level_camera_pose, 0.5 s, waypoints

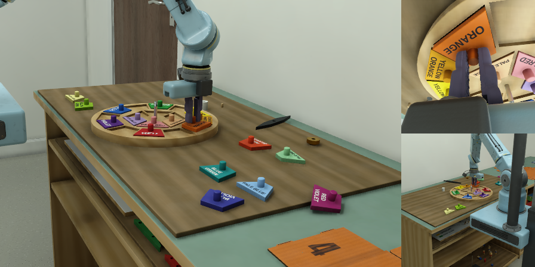R 0 312 1087, 0 100 0, -82 0 -57, 11. Base. Camera 1126, 1 31 95, 100 -4 0
R500578522500600500418500443011 B500500500

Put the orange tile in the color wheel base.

R500580522501600500418501443025
